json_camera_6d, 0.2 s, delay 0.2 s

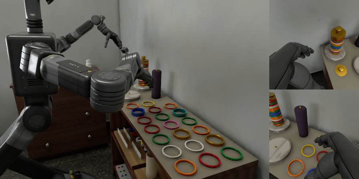R 19 -25 1010, -27 61 74, 87 -17 46, 96, tips 15 -12 123, 21 106 124, 4 106 125, -13 107 122, -28 104 102. L -153 -312 1411, 10 99 -9, -90 5 -44, 96, tips 15 12 123, 21 -106 124, 4 -106 125, -13 -107 122, -28 -104 102. Base. Camera 475, -1 -94 -34
{"right": {"position": [0.019, -0.025, 1.010], "rotation": [-0.410, -0.772, 0.485, 0.871, -0.173, 0.461], "gripper": 0.096, "thumb": [0.015, -0.012, 0.123], "index": [0.021, 0.106, 0.124], "middle": [0.004, 0.106, 0.125], "ring": [-0.013, 0.107, 0.122], "little": [-0.028, 0.104, 0.102]}, "left": {"position": [-0.153, -0.312, 1.411], "rotation": [0.431, -0.129, -0.893, -0.896, 0.053, -0.440], "gripper": 0.096, "thumb": [0.015, 0.012, 0.123], "index": [0.021, -0.106, 0.124], "middle": [0.004, -0.106, 0.125], "ring": [-0.013, -0.107, 0.122], "little": [-0.028, -0.104, 0.102]}, "base": [0.000, 0.000, 0.000]}

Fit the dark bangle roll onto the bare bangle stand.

{"right": {"position": [0.020, -0.025, 1.010], "rotation": [-0.411, -0.772, 0.485, 0.870, -0.174, 0.461], "gripper": 0.096, "thumb": [0.015, -0.012, 0.123], "index": [0.021, 0.106, 0.124], "middle": [0.004, 0.106, 0.125], "ring": [-0.013, 0.107, 0.122], "little": [-0.028, 0.104, 0.102]}, "left": {"position": [-0.050, -0.273, 1.319], "rotation": [0.422, -0.132, -0.897, -0.906, -0.041, -0.420], "gripper": 0.096, "thumb": [0.015, 0.012, 0.123], "index": [0.021, -0.106, 0.124], "middle": [0.004, -0.106, 0.125], "ring": [-0.013, -0.107, 0.122], "little": [-0.028, -0.104, 0.102]}, "base": [0.000, 0.000, 0.000]}
